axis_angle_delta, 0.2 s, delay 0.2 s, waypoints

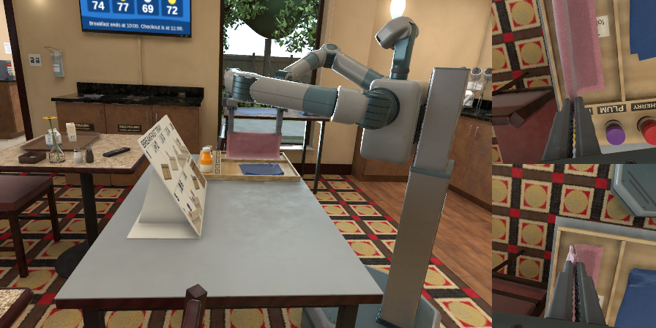R 561 -24 143, 7 -10 -99, -63 76 -12, 4. L 742 124 143, 7 -9 -99, -63 77 -12, 4. Base. Camera -183 1322 448, 54 -79 -30, -81 -58 5

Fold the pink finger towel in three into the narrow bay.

right position: 3.3 -3.8 -5.0; rotation: -0.70 -0.71 0.00 4.5; gripper: 0.0
left position: 3.3 -3.8 -5.0; rotation: -0.78 -0.62 0.00 5.0; gripper: 0.0
base: 0.0 0.0 0.0
